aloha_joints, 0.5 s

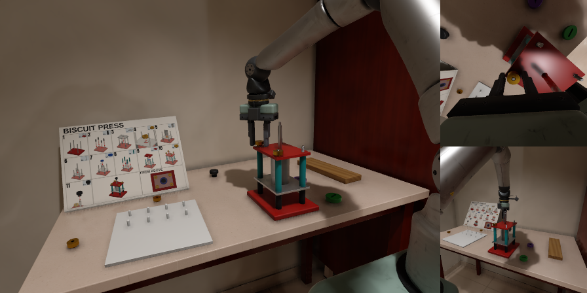R joints 30 38 46 91 -30 63 -105, 594 12 194, 1 0 -100, -78 -63 -1, 36. Torso joints 517. Base. Camera -114 386 387, 92 -31 -24, -34 -94 -6
[0.525, 0.670, 0.804, 1.589, -0.523, 1.103, -1.841, 0.33, 0.517, 0.000, 0.000, 0.000]

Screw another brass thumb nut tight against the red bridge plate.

[0.516, 0.665, 0.790, 1.589, -0.514, 1.099, -1.797, 0.00, 0.517, 0.000, 0.000, 0.000]
